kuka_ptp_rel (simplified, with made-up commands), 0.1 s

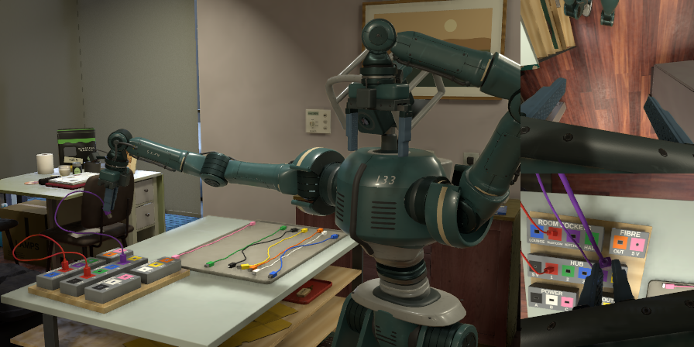R joints 87 73 -50 34 -125 95 8, 371 -780 214, 13 -20 -97, -81 -59 1, 14. L joints 163 37 -115 95 -33 109 -125, 305 178 472, 0 0 -100, 0 100 0, 110. Torso joints 426. Base. Camera 1267 926 633, -65 -74 -17, -75 67 -1

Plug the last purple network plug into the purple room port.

R: PTP_REL {A1 -1.62, A2 -1.79, A3 -0.59, A4 0.49, A5 -1.30, A6 -3.79, A7 5.27}
R: GRIP(0.2)
